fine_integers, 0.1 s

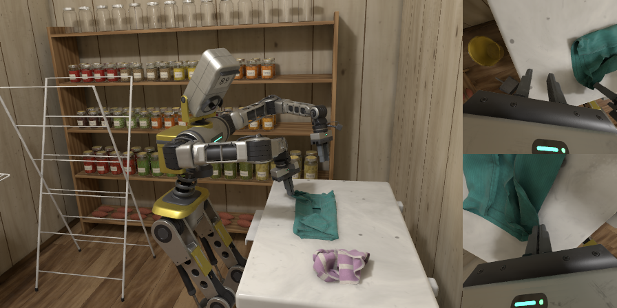R 385 95 885, 21 8 -97, -62 -76 -20, 2. L 490 304 970, 18 -15 -97, -36 -93 8, 30. Base. Camera 724 -1401 1535, -35 89 -30, 93 36 -4
38507,9531,88457,-28018,10214,-2606,184,48995,30401,97043,29568,-5433,3061,3021,0,0,0

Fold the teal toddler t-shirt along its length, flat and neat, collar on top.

38124,9854,89658,-27559,11617,-2465,181,49002,30403,97039,29568,-5433,3056,3021,-2,5,-3
